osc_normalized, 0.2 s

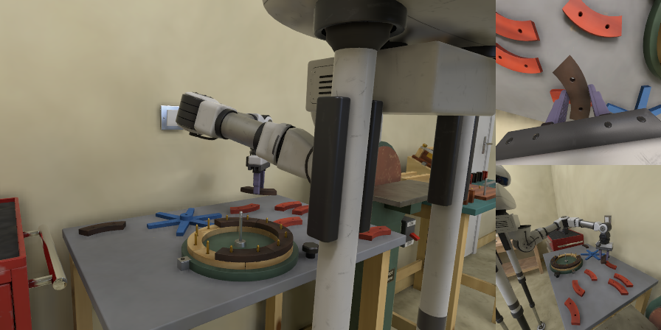R 734 -199 96, 0 0 -100, -57 82 0, 37. Base. Camera -143 488 351, 80 -58 -15, -59 -81 3

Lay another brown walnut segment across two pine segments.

[-0.139, 0.320, 0.003, -0.004, 0.002, -0.477, 1.00, 0.000, 0.000, 0.000]
